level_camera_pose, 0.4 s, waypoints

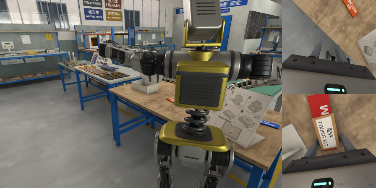R 642 556 1111, -8 97 23, 95 0 32, 70. L 90 308 1103, 9 95 30, 95 1 -32, 44. Base. Camera 576, 0 35 94, 100 1 0
R660639528492597523595500532070 L522577526509595530595501468044 B500500500

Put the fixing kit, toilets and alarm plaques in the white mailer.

R661640528492597523595500532045
